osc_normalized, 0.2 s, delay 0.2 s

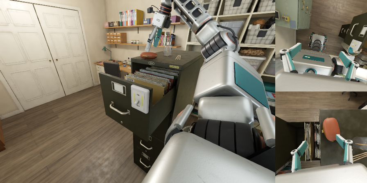R 474 -682 405, 38 -6 -92, 17 -98 13, 116. L 341 -26 513, 0 0 -100, 0 -100 0, 144. Camera 97 -71 469, 55 -69 -46, -78 -62 0

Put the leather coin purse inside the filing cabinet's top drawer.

[0.000, -0.066, 0.003, 0.013, -0.009, -0.001, -0.61, 0.000, 0.000, 0.000, 0.000, 0.000, 0.000, -1.00]
